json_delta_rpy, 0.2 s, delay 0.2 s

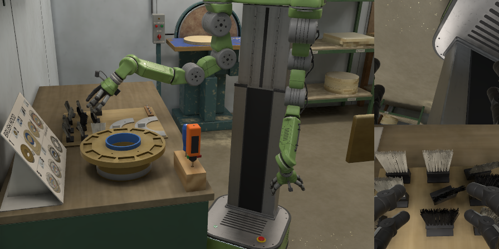R 480 -632 974, 45 -55 -70, -77 -64 0, 70, tips 18 -43 147, 18 43 146, -18 43 147, -18 -43 146. L 87 216 555, -53 0 -85, 36 -90 -23, 126, tips 18 74 147, 18 -74 147, -18 -74 147, -18 74 147. Base. Camera 1868 486 1577, -84 -39 -37, -42 91 2

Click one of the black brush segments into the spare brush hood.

{"right": {"position": {"x": 0.7, "y": -1.6, "z": -1.4}, "grip": 0.56}, "left": {"position": {"x": 0.4, "y": -0.9, "z": 0.3}}}
